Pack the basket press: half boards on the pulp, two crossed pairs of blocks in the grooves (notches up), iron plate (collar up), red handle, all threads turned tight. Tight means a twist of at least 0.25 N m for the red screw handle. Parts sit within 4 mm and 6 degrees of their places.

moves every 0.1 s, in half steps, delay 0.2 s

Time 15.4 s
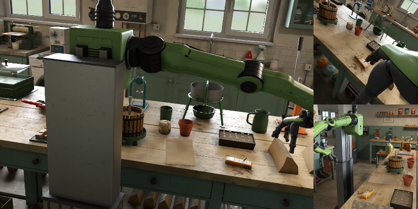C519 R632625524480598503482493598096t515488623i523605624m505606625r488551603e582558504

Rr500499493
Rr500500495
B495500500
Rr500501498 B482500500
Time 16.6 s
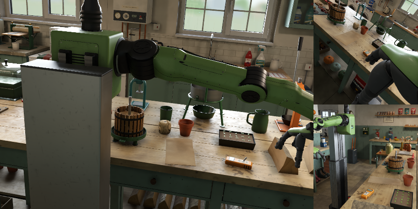C519 R626625497480598504482492598096t515488623i523606624m506606625r490540566e577558479

B501500515
B501500522
R498498496 B500500528
B500500535
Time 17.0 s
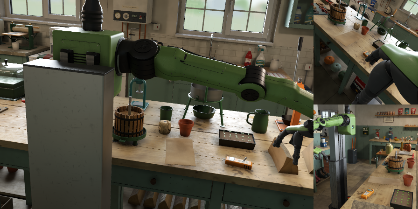C519 R626625504480598503479493597096t515488623i523606624m506606625r490540566e577558481

B500500542
B500500548
R498500504 B500500554
B500500558
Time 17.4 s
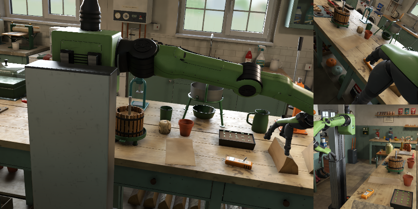C519 R624625522480598501469493595096t515488623i523606624m506606625r490540566e577558493

B500500563
B500500568
B500500572
R498500502 B500500576
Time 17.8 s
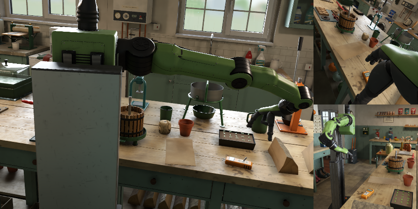C519 R615625552480598497453493588096t515488623i523606624m506606625r490540566e575558514

B500500579
R498498500 B500500582
R498498500 B500500585
B500500587
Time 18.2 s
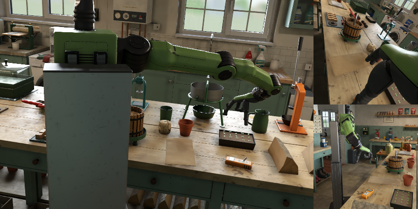C519 R597625588481598493434493575096t515488623i523606624m506606625r490540566e566558541

B500500588
B500500589
B500500589
B500500589
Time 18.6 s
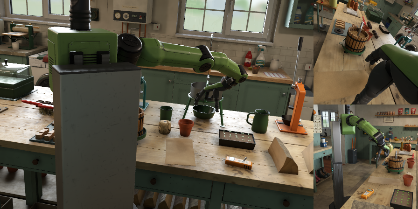C519 R568625622483598488418493556096t515488623i523606624m506606625r490540566e550558569

B500500588
B500500587
B500500585
R500498498500500500500 B500500583
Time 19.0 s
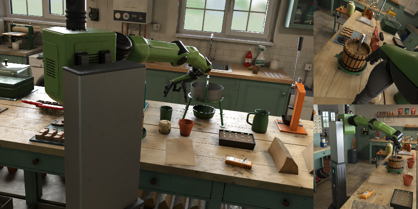C519 R530625648487598484406493534096t515488623i523606624m506606625r490540566e527558592

B500500579
B500500576
R500500498 B500500572
B500500568
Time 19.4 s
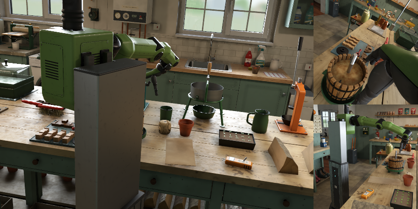C519 R491625662491598482401493510096t515488623i523606624m506606625r490540566e500558607

B500500562
B500500557
B500500552
B500500547
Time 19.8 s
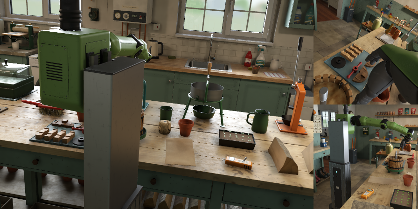C519 R457625667495598480401493491096t515488623i523606624m506606625r490540566e475558615

R502500500 B500500540
B500500534
B500500528
R504498500 B500500521
